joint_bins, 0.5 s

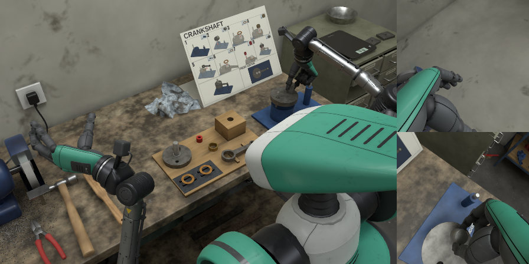R joints 95 73 -69 84 70 -104 101, 521 -500 139, 15 36 -92, -4 -93 -37, 11, tips 15 30 124, 15 66 125, 7 45 63, -10 43 56, -20 38 54. L joints 42 33 3 140 -2 -78 117, 508 302 422, 94 -31 16, -29 -95 -11, 96, tips 15 12 123, 21 -106 124, 4 -106 125, -13 -107 122, -28 -104 102. Torso joints 219. Base. Camera -171 461 938, 60 -46 -66, -63 -77 -3

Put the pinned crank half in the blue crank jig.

123 130 127 131 129 134 130 0 128 128 128 128 128 128 128 128 128 128 128 128 128 128 128 128 128 128 128 128 128 128 255 128 128 128 128 128 128 128 128 128 128 128 128 128 128 128 128 128 128 128
